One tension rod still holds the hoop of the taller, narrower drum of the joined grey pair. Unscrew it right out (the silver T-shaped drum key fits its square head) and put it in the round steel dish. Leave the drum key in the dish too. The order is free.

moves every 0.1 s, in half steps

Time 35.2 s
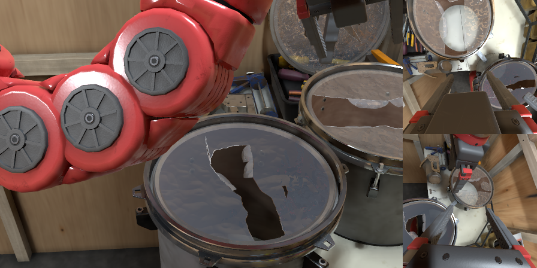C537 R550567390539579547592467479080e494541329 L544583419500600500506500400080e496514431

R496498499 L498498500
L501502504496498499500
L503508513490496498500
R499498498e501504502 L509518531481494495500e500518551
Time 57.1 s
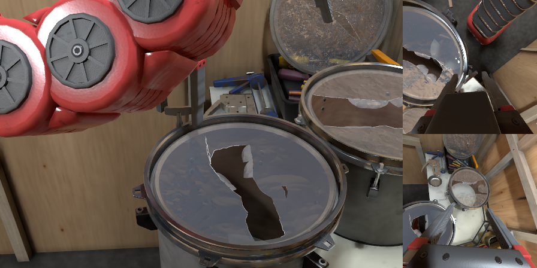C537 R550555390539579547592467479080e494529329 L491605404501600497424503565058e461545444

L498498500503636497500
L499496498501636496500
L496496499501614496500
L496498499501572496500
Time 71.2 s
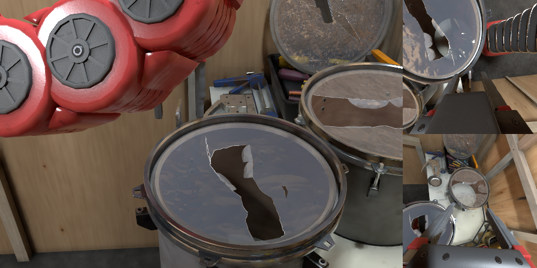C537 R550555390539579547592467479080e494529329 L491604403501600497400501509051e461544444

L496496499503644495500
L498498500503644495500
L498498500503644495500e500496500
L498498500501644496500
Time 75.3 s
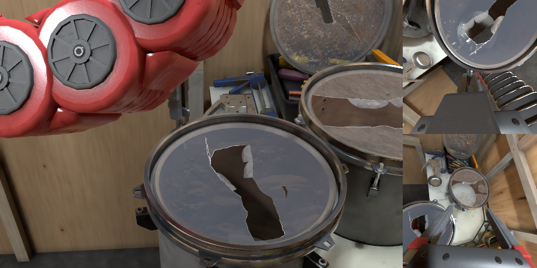C537 R550555390539579547592467479080e494529329 L491604403501600497467497406009e461544444

L497498497499356506500
L497498497497356505500
L497498497497356505500
L499498498497356505500
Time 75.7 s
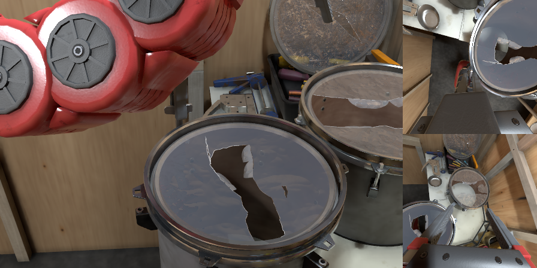C537 R550555390539579547592467479080e494529329 L491604403501600497548497412009e461544444

L499498498497356505500
L499498498497356503500
L499498498497354503500
L499498498497354503500
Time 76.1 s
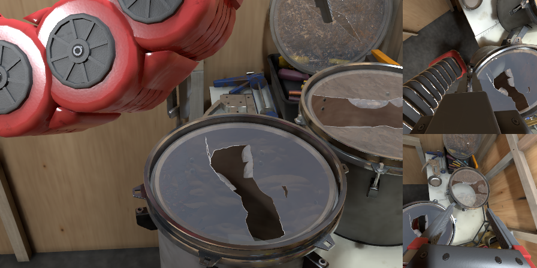C537 R550555390539579547592467479080e494529329 L491604403501600497597498477009e461544444

L499498498497362503540
L499498498499402504540
L498498500500446502537
hold
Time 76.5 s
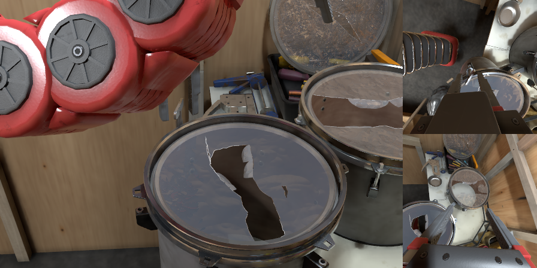C537 R550555390539579547592467479080e494529329 L491604403501600497593500538044e461544444

hold
hold
L496498499500508500500
L497498497500548498500
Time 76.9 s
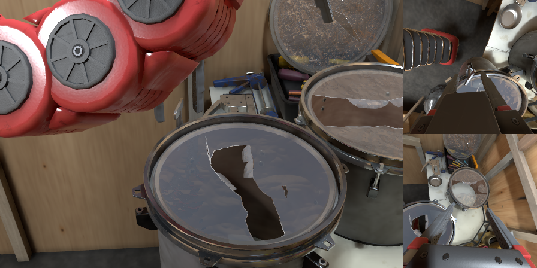C537 R550555390539579547592467479080e494529329 L491604403501600497592500540052e461544444

L499498498501592496500e500496500
L498498500501624496500
L498498500501638496500
L496498499501642496500
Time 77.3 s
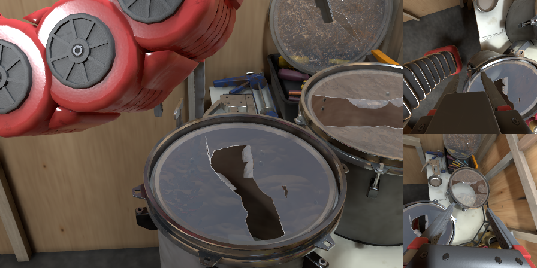C537 R550555390539579547592467479080e494529329 L491604403501600497600498490052e461544444

L498498500501644494500
L498498500503644495500e500494500
L498498500503644495500
L499496498503644495500
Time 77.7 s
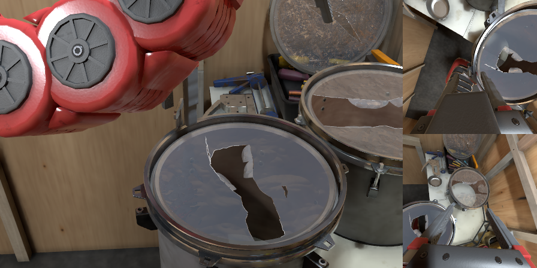C537 R550555390539579547592467479080e494529329 L491604403501600497560496420052e461544444

L497496497501644494500e504496499
L498498500501644496500
L498498500503644497500
L498498500503646495500
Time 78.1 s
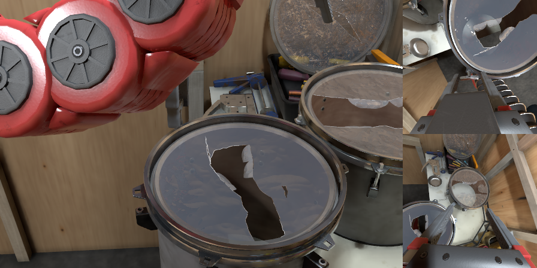C537 R550555390539579547592467479080e494529329 L491604403501600496471497404052e461544444

L498498500501646494500e500500500
L496498499501644494500
L496498499501644494500e502494500
L498498500503644495500
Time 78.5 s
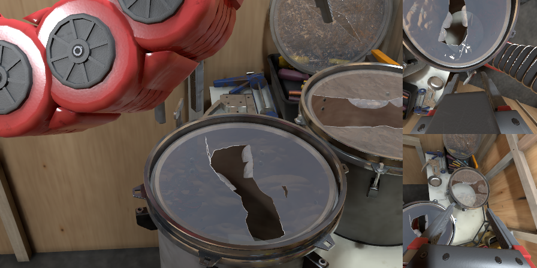C537 R550555390539579547592467479080e494529329 L491604403501600496410500457052e461543444

L498498500503644495500
L498498500503644495500
L498498500501644494500
L498498500501644496500e502496500
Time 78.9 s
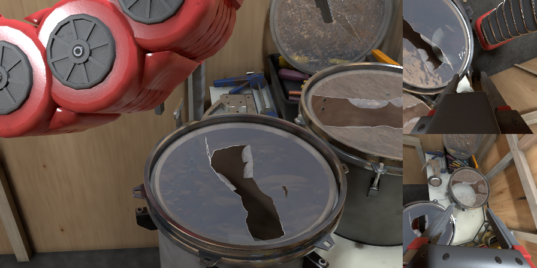C537 R550555390539579547592467479080e494529329 L491604403501600497408502538052e461544444

L498498500501644496500
L498496500503644495500
L498498500503644495500
L498498500501646494500
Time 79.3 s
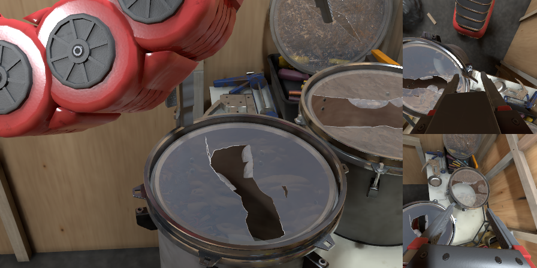C537 R550555390539579547592467479080e494529329 L491604403501600497466503594052e461543444

L499498498501646494500e500498500
L497498497501644494500
L496498499501636496500
L496498499501598496500
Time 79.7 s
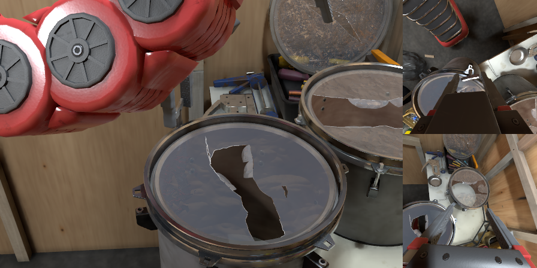C537 R550555390539579547592467479080e494529329 L491604403502600497547502588052e461543444

L498498500500554498500
hold
L498498500500506500460
L498498500500502500460
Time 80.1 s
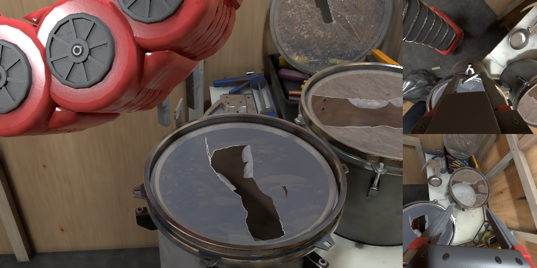C537 R550555390539579547592467479080e494529329 L491604403502600497566502575052e461544444

L498498500500500500460
L498498500500498500473
hold
hold
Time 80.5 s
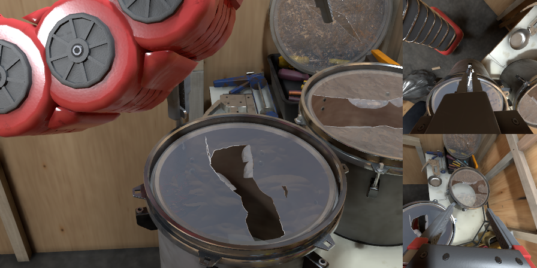C537 R550555390539579547592467479080e494529329 L491604403501600496566502575009e461544444

hold
hold
L497496497500454502500
L497496497500408502500
L497496497499372504500
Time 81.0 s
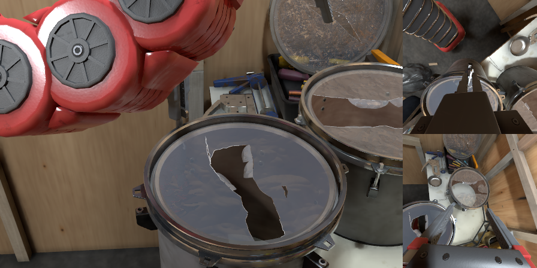C537 R550555390539579547592467479080e494529329 L491604403501600497549502587009e461544444

L498496500499362504500
L496498499497358505500
L497498497497356505500
L497498497497354503500
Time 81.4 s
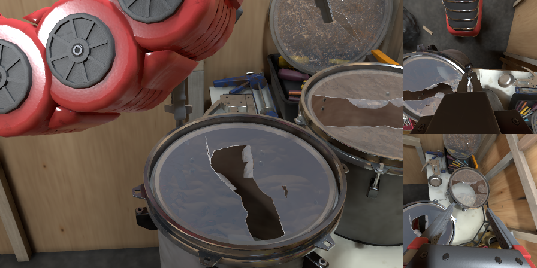C537 R550555390539579547592467479080e494529329 L491604403501600497470503595010e461544444

L499498498499356504500
L499498498499356504500
L499498498497356505500
L499498498497354505500
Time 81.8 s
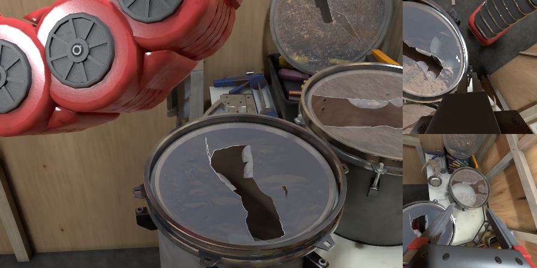C537 R550555390539579547592467479080e494529329 L491604403501600497409502542009e461544444

L498498500497354505500
L498498500499356504500
L498498500499356504500
L498498500499356504500
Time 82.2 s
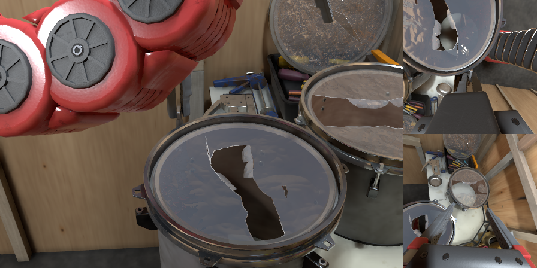C537 R550555390539579547592467479080e494529329 L491604403501600497404500471009e461544444

L496498499497356505500
L496498499497356505500
L497496497497356505500
L497496497499356506500
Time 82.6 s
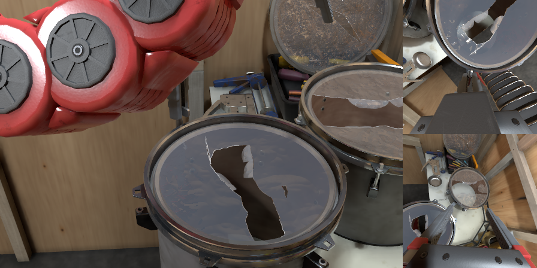C537 R550555390539579547592467479080e494529329 L491604403501600497467497406009e461544444

L497496497499354504500
L497498497499354504500
L499498498497356503500
L499498498497356505500
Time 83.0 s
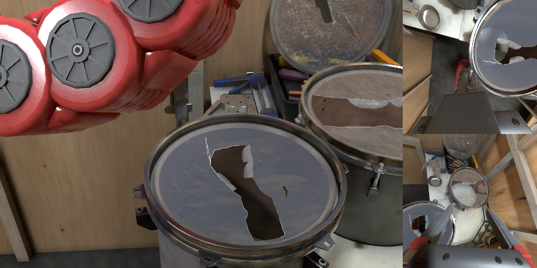C537 R550555390539579547592467479080e494529329 L491604403501600497548497412009e461544444

L499498498497356505500
L499498498497356503500
L499498498497356503500
L499498498497354503500
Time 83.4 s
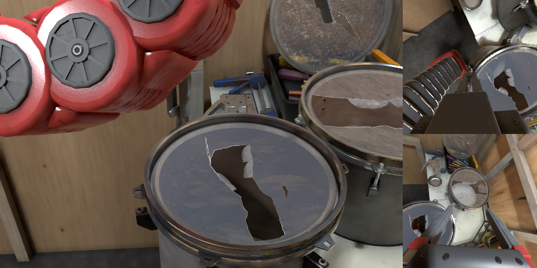C537 R550555390539579547592467479080e494529329 L491604403501600497597498476009e461544444

L498498500497362503540
L498498500498402501540
L498498500500446502540
L498498500500480500528
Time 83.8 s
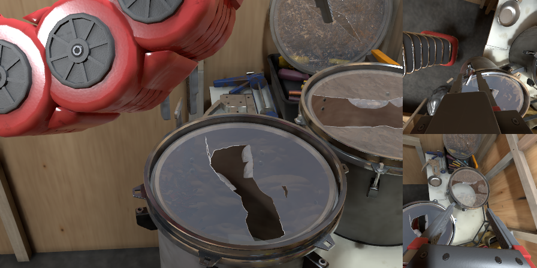C537 R550555390539579547592467479080e494529329 L491604403502600497594500535031e461544444

hold
hold
L496496499500508500500
L497496497500546498500
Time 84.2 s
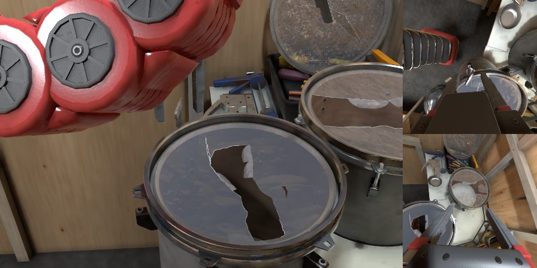C537 R550555390539579547592467479080e494529329 L491604403502600497592500539052e461544444

L497498497500590498500e502494500
L498498500501624496500
L498498500503640497500
L498498500503644495500e500496500
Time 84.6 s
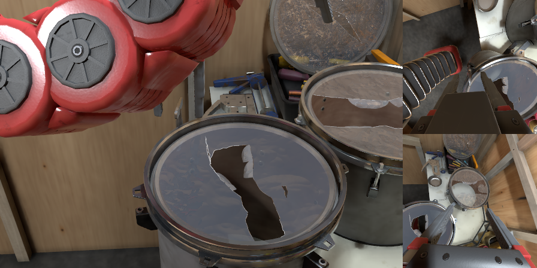C537 R550555390539579547592467479080e494529329 L491604403501600496598498480052e461543444

L498498500501644494500
L498498500501644494500
L498498500503644497500
L498498500503644495500
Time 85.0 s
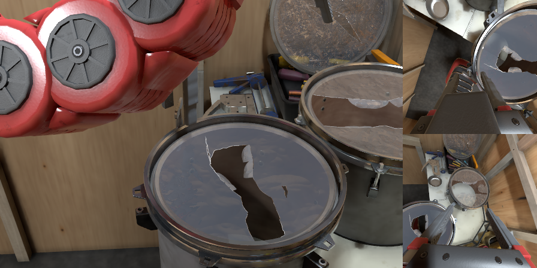C537 R550555390539579547592467479080e494529329 L491604403501600496551496414052e461543444

L499498498503644495500e500498498
L496498499501644494500
L496498499503646497500
L496498499503646497500e502496499
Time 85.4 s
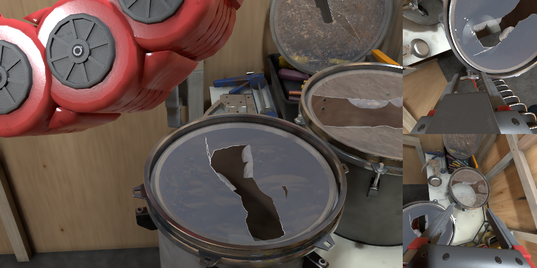C537 R550555390539579547592467479080e494529329 L491604403501600497471497404052e461543444

L499498498503644497500
L498498500501644494500
L498498500501644494500e502496500
L498496500501644494500
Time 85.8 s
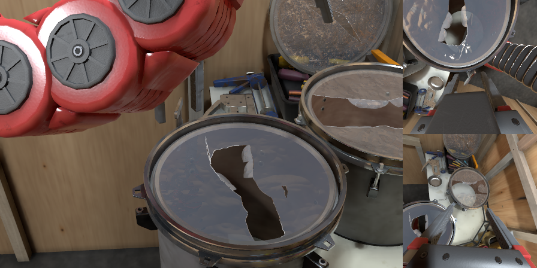C537 R550555390539579547592467479080e494529329 L491604403501600497409500458052e461543444

L498496500503644495500
L498498500503644495500
L498498500503644495500
L498498500501644496500e500496502
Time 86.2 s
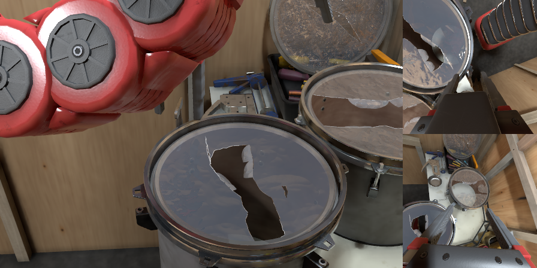C537 R550555390539579547592467479080e494529329 L491604403501600497404502529052e461543444

L498498500501646496500
L498498500501646496500
L498498500501644494500
L498498500501644494500
